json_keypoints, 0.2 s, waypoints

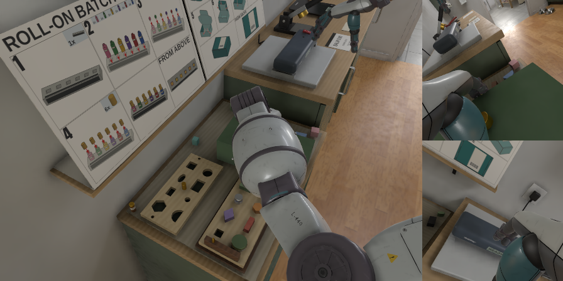R 631 -346 284, 4 0 -100, 100 -2 4, 119, tips 21 -14 152, 30 130 154, 6 130 155. L 648 57 92, -2 0 -100, -18 98 0, 119, tips 21 20 147, 30 -139 148, 6 -137 151. Camera 357 695 783, 45 -55 -70, -79 -62 -2
{"right": {"points": [627.2, -346.0, 403.5, 562.0, -344.8, 281.1, 700.9, -346.9, 286.1], "thumb": [21.3, -13.6, 151.9], "index": [29.9, 129.6, 153.6], "middle": [5.8, 130.3, 154.5]}, "left": {"points": [650.1, 56.6, 212.3, 635.8, 125.2, 92.6, 660.4, -11.6, 92.0], "thumb": [21.1, 20.1, 147.4], "index": [29.8, -138.8, 148.1], "middle": [5.7, -137.4, 151.3]}}

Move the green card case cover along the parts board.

{"right": {"points": [627.0, -346.3, 403.3, 561.9, -345.0, 280.9, 700.8, -347.1, 285.9], "thumb": [21.2, -13.5, 151.9], "index": [30.0, 129.5, 153.6], "middle": [5.7, 130.2, 154.5]}, "left": {"points": [650.0, 56.6, 211.0, 635.6, 125.1, 91.3, 660.3, -11.7, 90.7], "thumb": [21.1, 21.7, 146.3], "index": [29.9, -139.3, 146.7], "middle": [5.7, -137.9, 150.1]}}
